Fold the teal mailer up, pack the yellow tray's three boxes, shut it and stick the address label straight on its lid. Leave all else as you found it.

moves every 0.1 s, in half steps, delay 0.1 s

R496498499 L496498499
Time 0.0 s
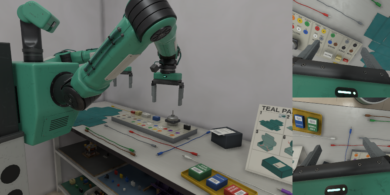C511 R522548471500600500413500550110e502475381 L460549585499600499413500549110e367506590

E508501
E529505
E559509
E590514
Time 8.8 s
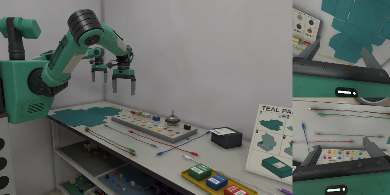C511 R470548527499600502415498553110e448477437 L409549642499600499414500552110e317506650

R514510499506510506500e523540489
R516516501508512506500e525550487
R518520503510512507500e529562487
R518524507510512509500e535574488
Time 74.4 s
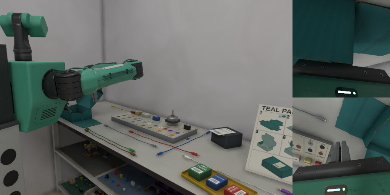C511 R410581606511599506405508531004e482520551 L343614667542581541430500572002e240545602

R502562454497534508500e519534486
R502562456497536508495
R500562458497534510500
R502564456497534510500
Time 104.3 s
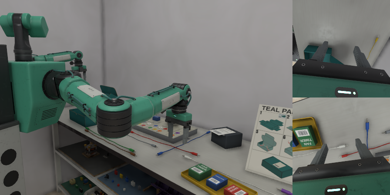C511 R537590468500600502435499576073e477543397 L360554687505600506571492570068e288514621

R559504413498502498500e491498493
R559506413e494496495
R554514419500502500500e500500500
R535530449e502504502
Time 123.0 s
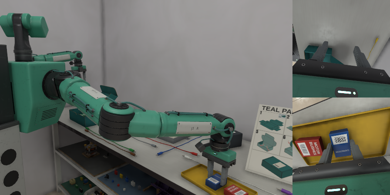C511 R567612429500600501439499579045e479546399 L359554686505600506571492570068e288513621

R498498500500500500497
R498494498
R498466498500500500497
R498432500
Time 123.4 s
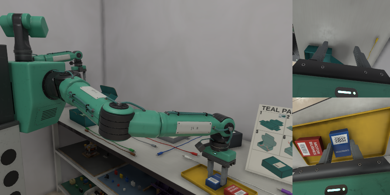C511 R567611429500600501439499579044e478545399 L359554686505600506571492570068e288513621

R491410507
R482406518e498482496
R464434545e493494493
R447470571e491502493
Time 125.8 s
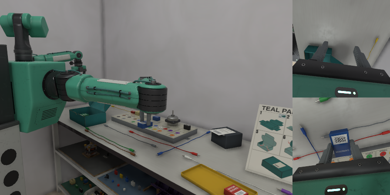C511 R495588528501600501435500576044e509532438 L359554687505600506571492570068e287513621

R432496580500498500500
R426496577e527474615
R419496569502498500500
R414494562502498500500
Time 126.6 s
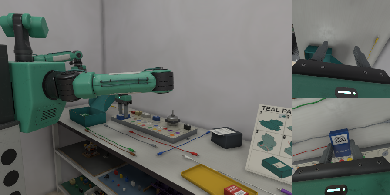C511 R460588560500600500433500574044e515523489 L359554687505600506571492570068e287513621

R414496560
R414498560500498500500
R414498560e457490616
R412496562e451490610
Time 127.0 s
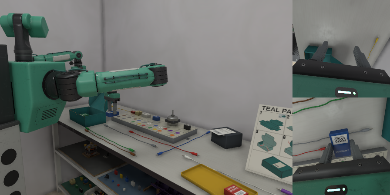C511 R441587574501600500432500573044e508520515 L359554687505600506571492570068e287513621

R414496562502498500500e446496603
R416498562e443496595
R419500565
R421500567
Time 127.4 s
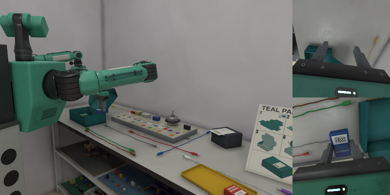C511 R422587589501600501431500573044e494519537 L359555687505600506571492570068e287513621

R425502573
R426502575502498500500e427504573
R429502573
R431506574
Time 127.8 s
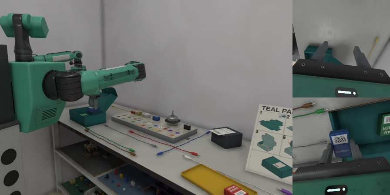C511 R406588603501600500431500572044e482520550 L359554687505600506571492570068e287513621

R435520570
R444540561
R466568535e453538530
R491590511
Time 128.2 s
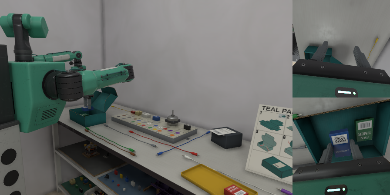C511 R391593619501600500431500572044e465525563 L359554687505600506571492570068e287513621

R502584498
R504562496
R502532498
R500510498
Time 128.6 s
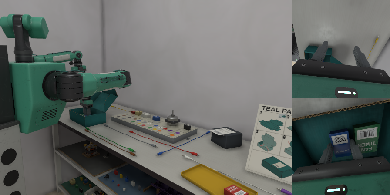C511 R390610621501600501431500572044e462534565 L359554687505600506571492570068e287513621

hold
hold
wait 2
R504498496
R507498495
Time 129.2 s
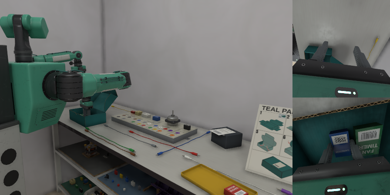C511 R390612621501600501431500572044e462535565 L359554687505600506571492570068e287513621

hold
hold
hold
R500498498500500500508
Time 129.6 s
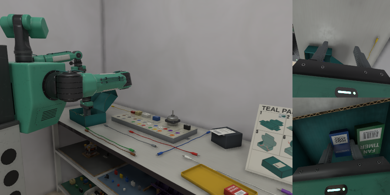C511 R391612620501600501431500572044e462535565 L359554687505600506571492570068e287513621

hold
hold
hold
R500482498
R500450498
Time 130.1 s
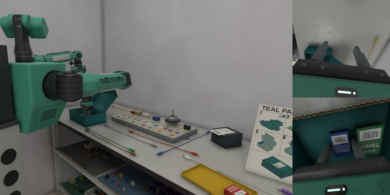C511 R391612620501600501431500572052e462535565 L359554687505600506571492570068e287513621

R504422496
R509406491e513452491
R523412474500496500505e526450482
R547442448500490500500e556468463
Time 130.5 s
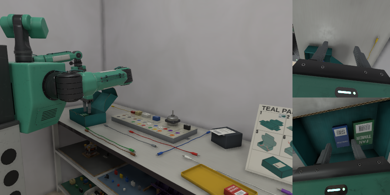C511 R391597620501600501431500572052e464527563 L359554687506600506571492570068e287513621

R567472428500486502505e577488447
R574490421500484502500e580494439
R576498421500484500505
R576502419498484500500
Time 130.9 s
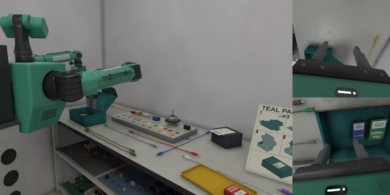C511 R406589604500600502423499564067e484521548 L359554687505600506571492570068e287513621

R576502421498482500500
R580502425498482500500e566504420
R585502428498482500500e565498410
R587502432500480500500
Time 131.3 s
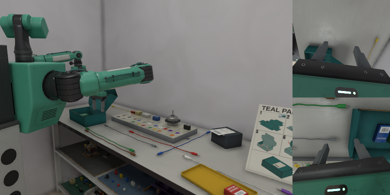C511 R424589588500600501415499553067e500521529 L359554687505600506571492570068e287513621

R587500432500480498500
R585500434498482498500
R585500434498480500500
R585500434500480500500
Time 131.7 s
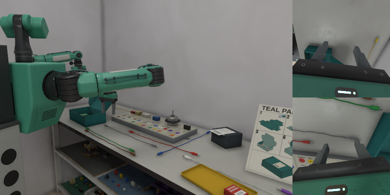C511 R441589575500600501409499541067e509523512 L359554687505600506571492570068e287513621

R587500434500482500500e527510384
R585500436500482500500e517506387
R585500436500480498500
R585500436498480498500
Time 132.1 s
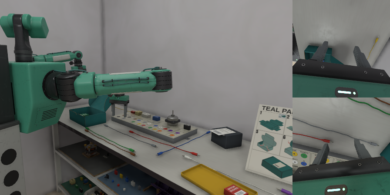C511 R463590558499600502403499525067e516527478 L359554686505600506571492570068e287514621

R585500436498480500500
R583500434500482500500
R579500429500482498500
R572500423500484498500
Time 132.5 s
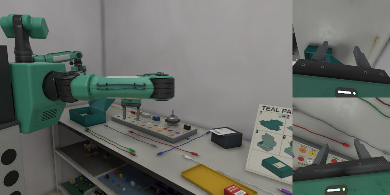C511 R482590544499600501401499511067e513531452 L359554687505600506571492570068e287514621

R568502418500486498500
R565502414500486498500
R561502411498488500500
R561502413498488500500e454522417
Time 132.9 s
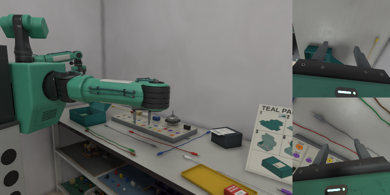C511 R496591527499600502400499500067e507534434 L359554686505600506571492570068e288514621

R561502413500488498500e449526421
R561502413500488498500e449520427
R561502411498486498500e452514439
R561500411498486498500e451512443
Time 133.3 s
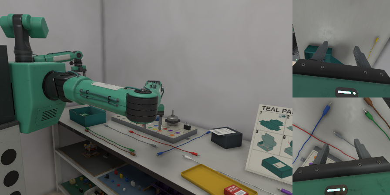C511 R511592505499600501401499490067e492540411 L359554686505600506571492570068e288514621

R561500413500488500500e454510451
R561502413500488500500e458508458
R561502413500488498500e463504466
R561500413498488498500e468506473
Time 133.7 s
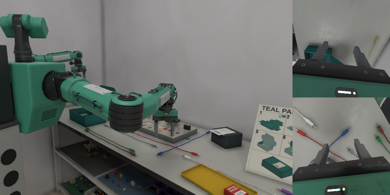C511 R524593488499600501402499481067e484542403 L359554686505600506571492570068e288514621

R561502413498488498500
R563502412500488498500
R561502411500488500500e485500489
R561500413498486500500e491502493
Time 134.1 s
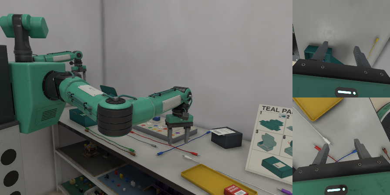C511 R538594468499600501404499472067e477542397 L359554686505600506571492570068e288514621

R563500412498486498500e494498495
R561502411498488498500e498494498
R561502411500488498500e504496502
R563500414500488498500e509496507
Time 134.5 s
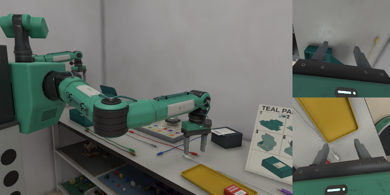C511 R553595446498600501408499462067e475542396 L359554686505600506571492570068e288514621

R563500412498488498500e521496514
R563500414498486498500e526496519
R563500414498486498500
R563500414498488498500
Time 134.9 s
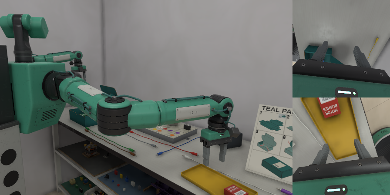C511 R568595426499600501412499452067e480541399 L359554686505600506571492570068e288514621

R553508425498490498500
R537520449498492498500
R521522474
R507510491
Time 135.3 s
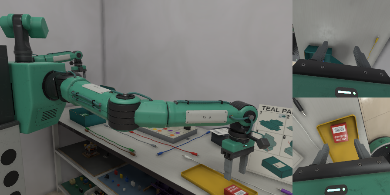C511 R578599412499600501416499447067e486541404 L359554686505600506571492570068e288514621

hold
R498496502500500500500
hold
R498498500
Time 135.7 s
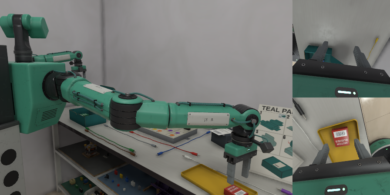C511 R578600412499600500416499446067e486541405 L359554686505600506571492570068e288514621

hold
hold
R494496499
R494496501
